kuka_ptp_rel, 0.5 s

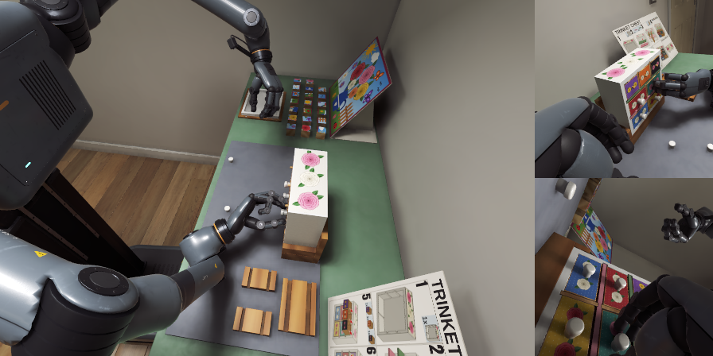R joints 68 32 -125 81 -61 -77 85, 575 2 142, 100 -3 -3, 4 94 34, 24, tips 16 26 123, 25 68 125, 6 67 125, -13 40 66. L joints 68 96 -83 105 142 -47 -34, 501 303 240, -27 -32 -91, -76 65 0, 25, tips 17 -26 123, 25 -67 125, 6 -67 124, -13 -40 66. Torso joints 747. Base. Camera 547 -357 719, -1 64 -77, 100 4 2

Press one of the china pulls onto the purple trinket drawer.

R: PTP_REL {A1 2.27, A2 4.31, A3 3.35, A4 17.49, A5 11.94, A6 -3.39, A7 -15.86}
R: GRIP(29.6)
R: SET_thumb({thumb_x -0.2, thumb_y -3.4, thumb_z 1.0})
R: SET_index({index_x 0.1, index_y 2.1, index_z 0.0})
R: SET_middle({middle_x 0.0, middle_y 3.1, middle_z 0.0})
L: PTP_REL {A1 0.04, A2 0.06, A3 0.02, A4 0.01, A5 0.03, A6 -0.07, A7 0.01}
L: GRIP(25.2)
